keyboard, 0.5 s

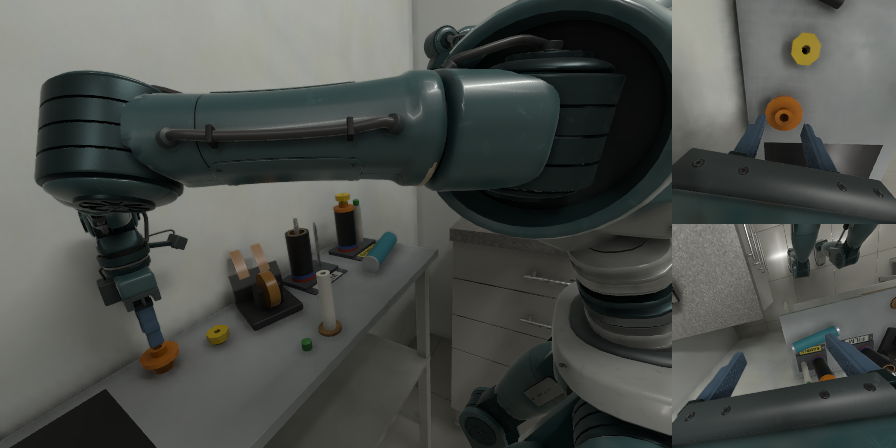R 257 68 815, 0 100 0, -61 0 -80, 110. L -350 307 453, 0 100 0, 67 0 -75, 49. Base. Camera 385, -3 31 95, 99 11 0

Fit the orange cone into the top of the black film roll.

L> f22 w1 x9
